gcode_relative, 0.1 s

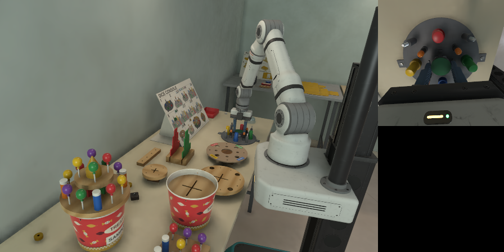R 253 -458 44, 0 0 -100, -99 17 0, 45. Base. Camera 235 964 642, 20 -90 -39, -97 -23 4

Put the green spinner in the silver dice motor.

G91 G1 X0.0 Y0.1 Z-2.0 A0.0 B0.0 C0.0 S34.7
